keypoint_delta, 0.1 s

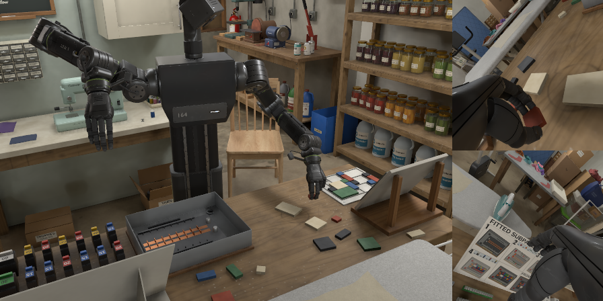R -308 376 944, 0 100 0, 22 0 -98, 81, tips 13 -10 103, 18 89 104, 3 90 105, -11 90 102, -24 88 86. L 302 782 1325, 0 99 -12, -9 12 99, 22, tips 12 -22 104, 20 -57 105, 5 -57 105, -9 -35 47, -18 -35 43. Base. Camera 837, -1 41 91, 100 3 0

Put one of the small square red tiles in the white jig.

R500500500 L537500572507498476512499507t501487497i499506499m499507498r500500500l500500500
